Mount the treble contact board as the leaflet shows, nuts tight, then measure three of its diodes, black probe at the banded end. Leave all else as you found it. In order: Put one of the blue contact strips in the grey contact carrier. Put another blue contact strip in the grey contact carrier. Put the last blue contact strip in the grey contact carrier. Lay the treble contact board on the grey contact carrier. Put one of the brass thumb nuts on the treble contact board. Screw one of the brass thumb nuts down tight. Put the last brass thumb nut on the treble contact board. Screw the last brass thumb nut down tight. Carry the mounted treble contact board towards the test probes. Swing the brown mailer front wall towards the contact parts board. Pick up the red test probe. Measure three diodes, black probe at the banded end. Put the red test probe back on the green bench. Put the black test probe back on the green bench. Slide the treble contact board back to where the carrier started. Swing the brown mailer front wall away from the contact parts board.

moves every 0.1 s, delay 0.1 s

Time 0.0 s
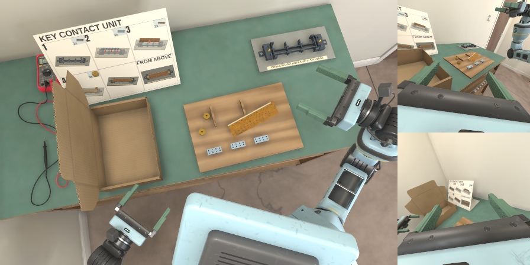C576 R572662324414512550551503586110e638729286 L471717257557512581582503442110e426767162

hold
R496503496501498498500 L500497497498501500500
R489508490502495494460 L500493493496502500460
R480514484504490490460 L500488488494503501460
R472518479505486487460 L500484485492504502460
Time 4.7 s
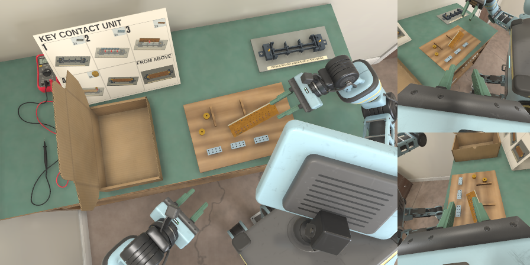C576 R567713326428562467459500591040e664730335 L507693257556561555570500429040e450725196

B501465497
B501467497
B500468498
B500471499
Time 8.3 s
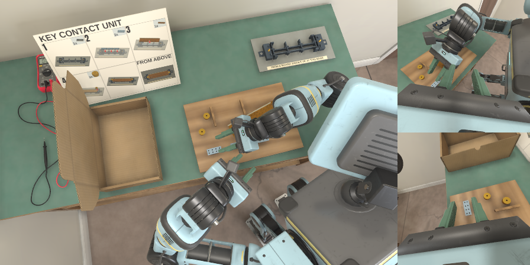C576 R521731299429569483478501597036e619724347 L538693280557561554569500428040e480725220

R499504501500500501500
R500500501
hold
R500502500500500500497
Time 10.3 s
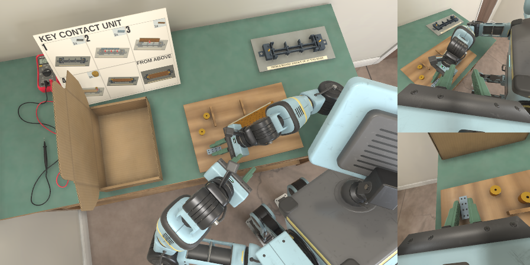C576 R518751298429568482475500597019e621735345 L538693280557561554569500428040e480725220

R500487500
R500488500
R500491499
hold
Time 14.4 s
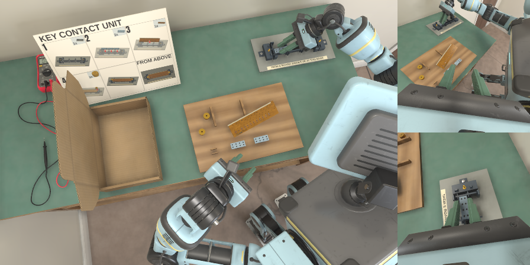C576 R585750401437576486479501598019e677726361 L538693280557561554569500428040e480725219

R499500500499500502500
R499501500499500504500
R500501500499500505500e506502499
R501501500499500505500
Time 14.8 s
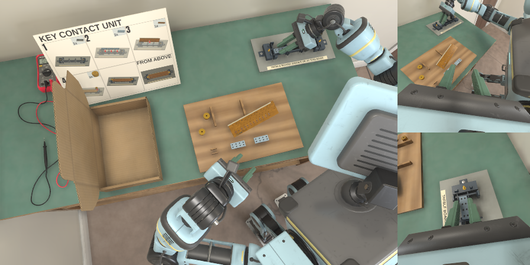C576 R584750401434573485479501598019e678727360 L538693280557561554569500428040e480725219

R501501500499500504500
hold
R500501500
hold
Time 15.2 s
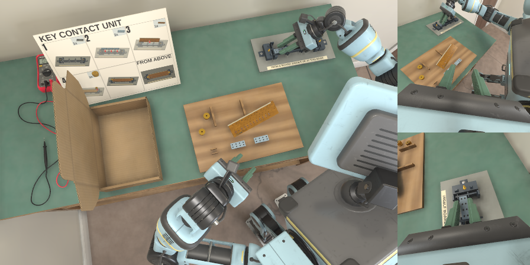C576 R585751401430570484479502598019e680728360 L538693280557561554569500428040e480725220

hold
hold
R500500500500500500513
hold
hold
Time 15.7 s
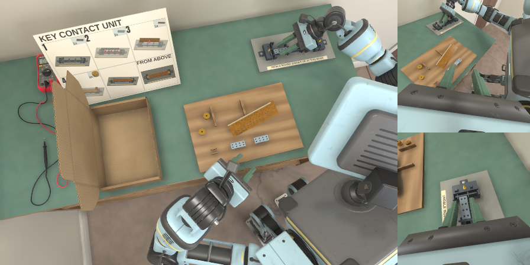C576 R585751401430570484479502598032e680729360 L538693280557561554569500428040e480725220

hold
R499494498500500500504
R497484495
R492476487499500499500
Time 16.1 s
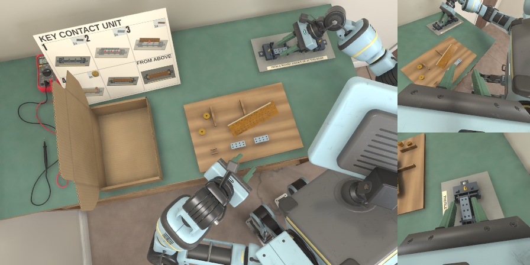C576 R584749400430570484479502598036e680728360 L538693280557561554569500428040e480725220

R484475475498499499500
R477477463498499499500
R473481454497500499500
R470484447496500499500
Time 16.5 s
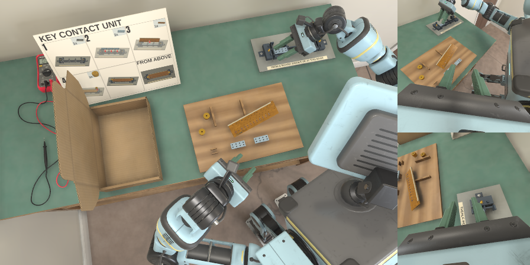C576 R577738387432571482479504598036e678725361 L538693280557561554569500428040e480725220

R470488446495500499500
R471491445495501498500
R472494443495501498500
R474494442496501499500
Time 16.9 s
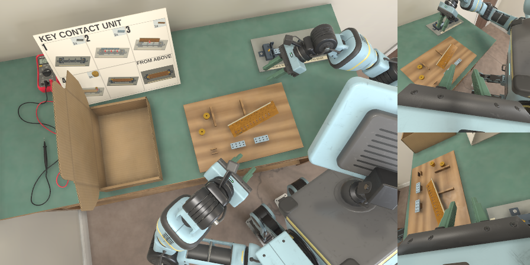C576 R564733362434571478480512597036e672724362 L538693280557561554569500428040e480725220

R476496441498501499500
R476498441500501500500e475497500
R476499441503500502500e472496499
R476499442505498503500e468497498
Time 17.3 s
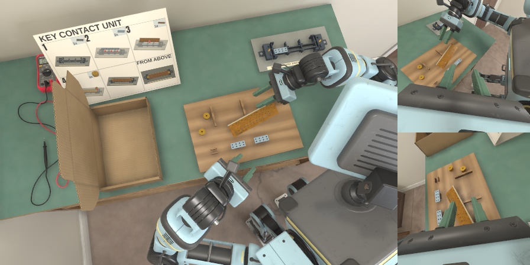C576 R554732336433571478482513597036e661723362 L538693280557561554569500428040e480725220

R477501443505497504500e464499495
R478504448505496504500e465500493
R481508457505496503500
R486512468504497503500
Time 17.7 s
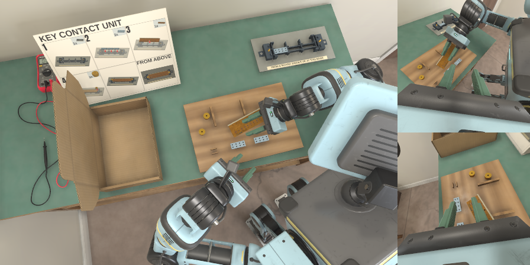C576 R544733312431569480476504597036e646723360 L538693280557561554569500428040e480725220

R492516480503499502500
R496514490
hold
R500501500
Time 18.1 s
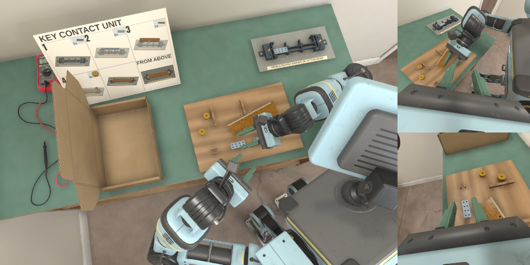C576 R541739304429568482475500597036e639726357 L538693280557561554569500428040e480725219

hold
hold
R498509499500500500497
R497518499500500500497
R497522499
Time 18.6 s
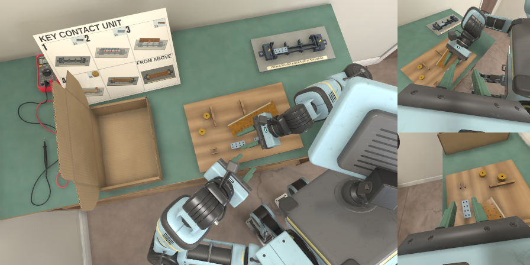C576 R541740304429568482475500597033e639727357 L538693280557561554569500428040e480725219

R497521499
R498517499
R500513499
R500507500
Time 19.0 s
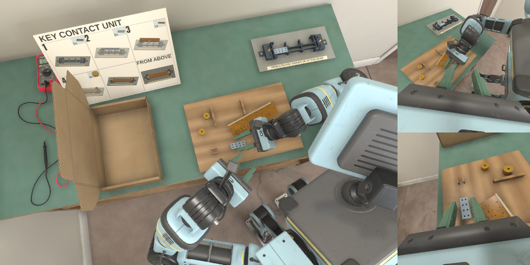C576 R540749304429568481475500597033e640733355 L538693280557561554569500428040e480725219

R500503500
hold
R500501500500500501486
hold
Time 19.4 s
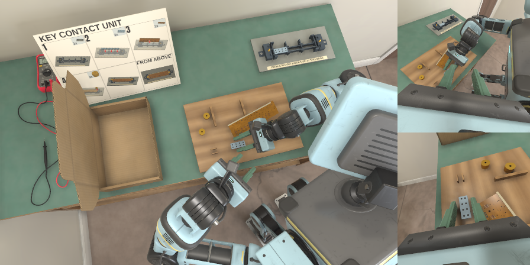C576 R540751304429568482475500597033e640734355 L538693280557561554569500428040e480725219

hold
hold
R500499500
R500494500500500500497
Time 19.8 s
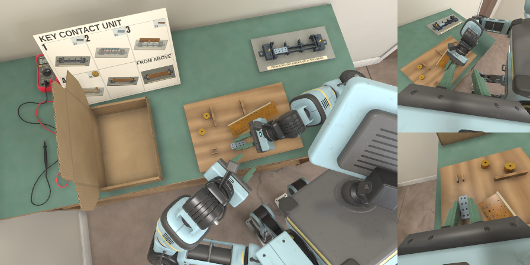C576 R540751304429568482475500597021e641734355 L538693280557561554569500428040e480725219

R500488500
R500485500
R501489500
R500493500
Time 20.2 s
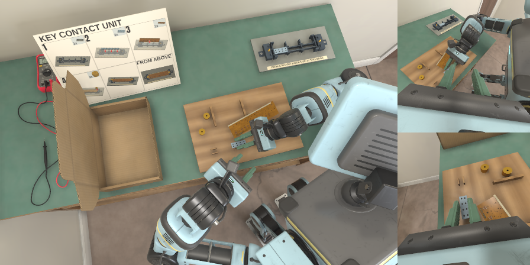C576 R540747304429568482475500597019e640732355 L538693280557561554569500428040e480725219

hold
hold
hold
R502490503e501489504
R506480508501499500500e504483506
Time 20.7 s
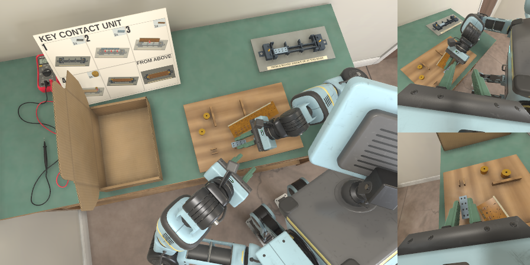C576 R540745304429568481475500597019e640729356 L538693280557561554569500428040e480725219

R513476520
R519479531501499499500
R526484542501499499500
R531489548502499500500
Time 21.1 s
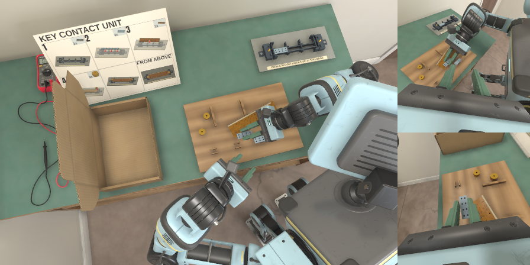C576 R546736314430569482473499596019e651724361 L538693280557561554569500428040e480725220

R533493552
R534496553501500500500
R534498553e546496499
R533499553
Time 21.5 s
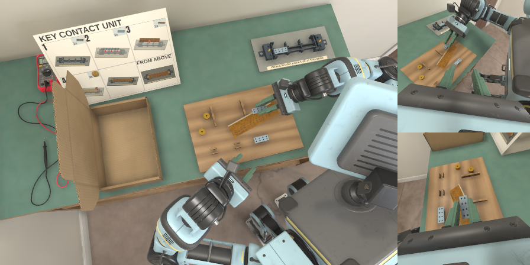C576 R559733335429569483473497596019e667723362 L538693280557561555569500428040e480725219

R533499553500501500500
R533500553
R533500554500502499500
R533501553499502499500
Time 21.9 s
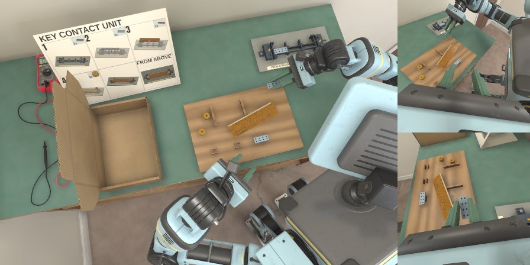C576 R573732358429568483474497596019e684722360 L538693280557561555569500428040e480725219

R532502553499502499500
R532503554499502499500
R531506552499502498500
R528510549
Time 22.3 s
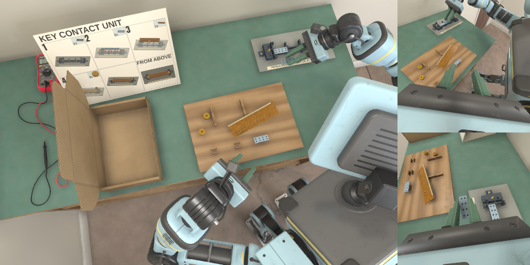C576 R589733386430569484477499597019e691722359 L538693280557561554569500428040e480725219

R523516541500501498500
R518522532
R511524520500501499500
R505522510
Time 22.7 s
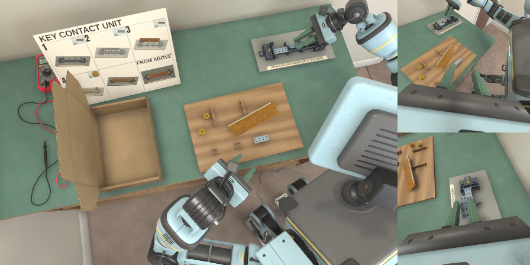C576 R598741402431571484478500598019e689723359 L538693280557561554569500428040e480725219

R502512504
R500504501
hold
R500500499
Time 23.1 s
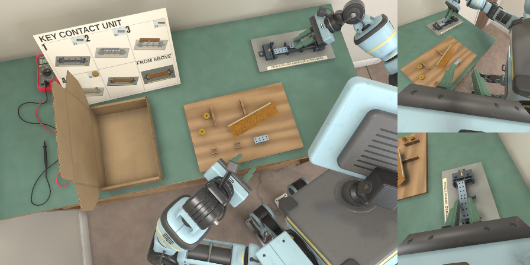C576 R599746404431571485479500598019e689725359 L538693280557561554569500428040e480725219

hold
R500501500
R501505500500501498500
R502509499500501497500e502498500
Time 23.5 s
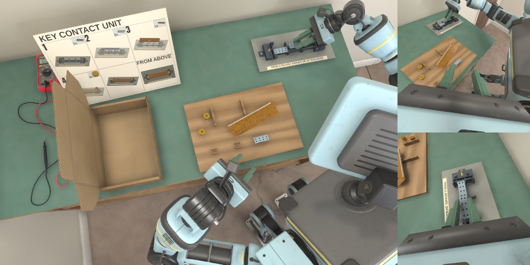C576 R599746404431571485479500598019e689725359 L538693280557561554569500428040e480725219

R502508499e502497501
R501506500e501501500
R500505500
R499504500
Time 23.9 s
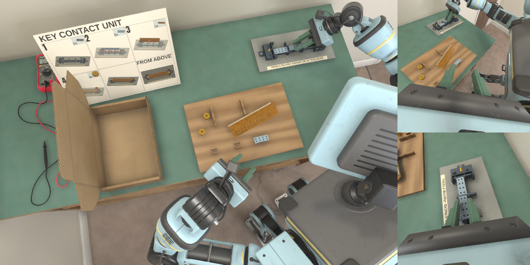C576 R600749404433573486480500598019e690724358 L538693280557561554569500428040e480725220

R499502500
R499501500
R499501500499500502500
R499501500499500504500
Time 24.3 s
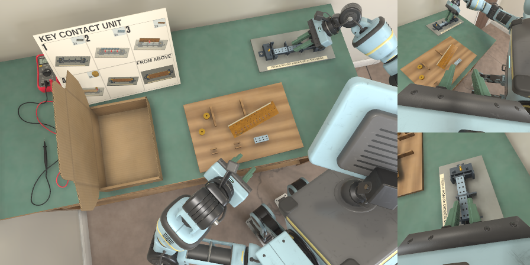C576 R599750404433573486480500598019e690725358 L538693280557561554569500428040e480725220

R500501500499500505500
R500501500499500506500
R500501500
R500501500
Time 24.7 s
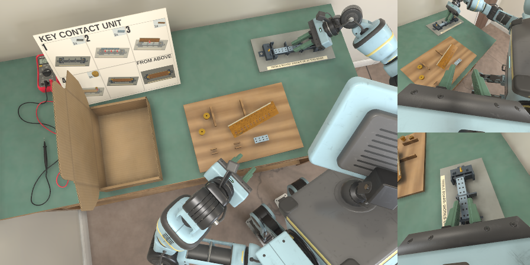C576 R599751404428567484480501598019e692727357 L538693280557561554569500428040e480725220

hold
hold
R500501500500500500513
hold
hold
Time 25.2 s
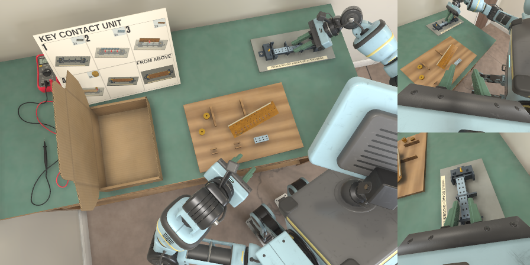C576 R599751404427567484480501598032e692727357 L538693280557561554569500428040e480725220

hold
R499494498
R498484494
R494477487499500500504
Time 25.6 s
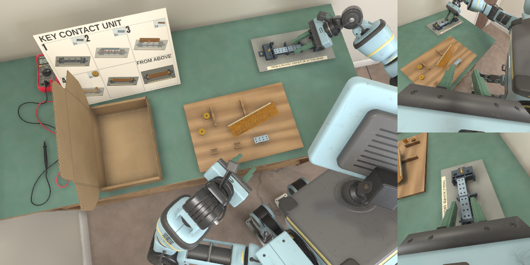C576 R599748402427567484480501598032e692726357 L538693280557561554569500428040e480725220

R488476476498499500500
R481478465498498500500
R476481456498498500500
R474485450497499500500
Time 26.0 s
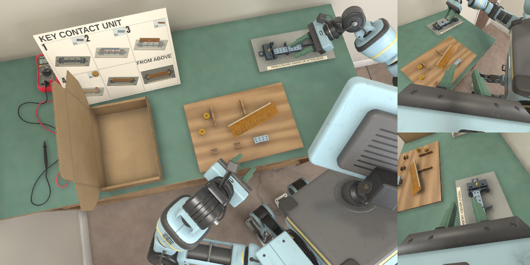C576 R592739390427566481478503597036e693724358 L538693280557561554569500428040e480725220

R473489447496499499500
R472491446496499499500e491495504
R472492446496500499500
R475494445497501498500
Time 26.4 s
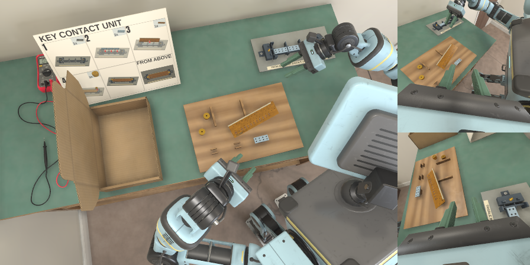C576 R581734367429566477477509597036e691723358 L538693280557561554569500428040e480725220

R477496444
R479496444501499500500
R481497442503499500500
R482499443504499501500
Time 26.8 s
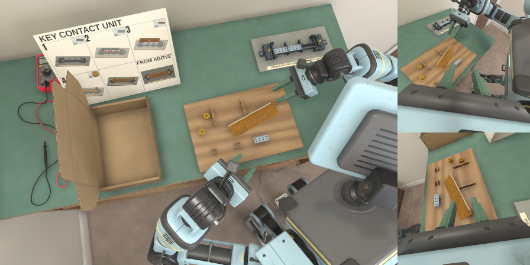C576 R571733342430568477477509597036e683722361 L538693280557561554569500428040e480725220

R483501444504499501500
R485504449504498501500
R487507458503498501500
R491511468502499501500e476503499
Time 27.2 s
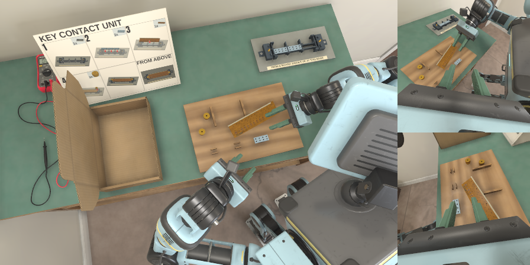C576 R565733318429568480475502597036e670722362 L538693280557561554569500428040e480725220

R494514480502500500500
R497512489
hold
hold
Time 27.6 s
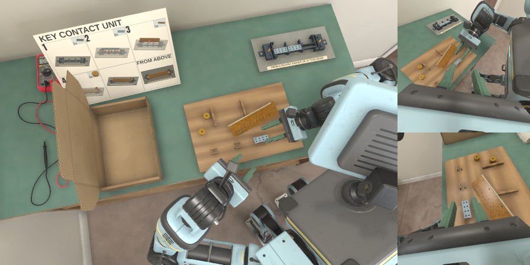C576 R563739310429568482475500597036e662725362 L538693280557561554569500428040e480725219

hold
hold
R498509500500500501497
R497518499500500501497
R497522498
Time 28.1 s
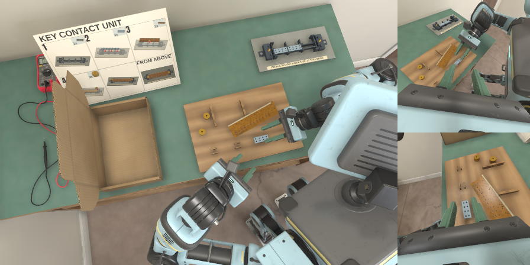C576 R562741310429568482475500597033e662728361 L538693280557561554569500428040e480725219

R498522499
R499518500
R500514500
R500508500
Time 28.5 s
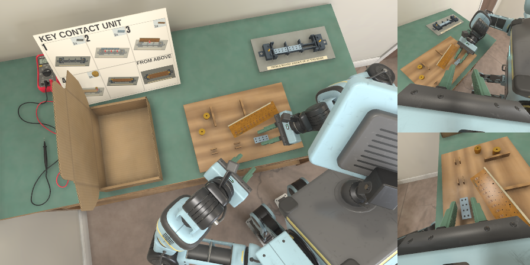C576 R561749309429567481475500597033e663732360 L538693280557561554569500428040e480725219

hold
hold
R500500500500500500486
hold
